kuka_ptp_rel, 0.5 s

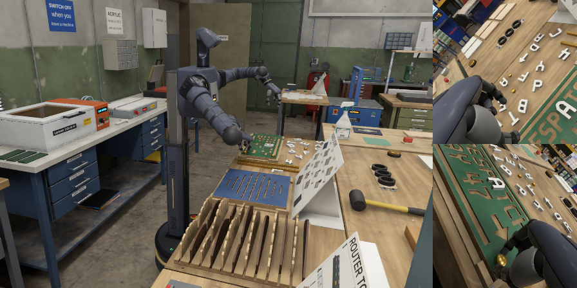R joints 55 27 -105 133 9 -81 79, 310 13 41, 3 2 -100, 83 55 4, 7, tips 15 32 124, 16 63 125, 6 45 62, -10 43 56, -22 41 51. L joints 96 87 -86 134 78 -65 34, 425 292 273, 0 0 -100, -95 30 0, 31, tips 15 -15 125, 15 -79 126, 6 -44 74, -10 -40 66, -22 -39 60. Torso joints 780. Base. Camera 620 -1650 653, -27 91 -32, 96 29 2

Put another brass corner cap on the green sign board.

R: PTP_REL {A1 0.72, A2 -0.12, A3 1.02, A4 1.31, A5 1.44, A6 -1.34, A7 -0.33}
R: GRIP(15.2)
R: SET_thumb({thumb_x -2.0, thumb_y -14.8, thumb_z 2.2})
R: SET_index({index_x -1.2, index_y 14.9, index_z 2.3})
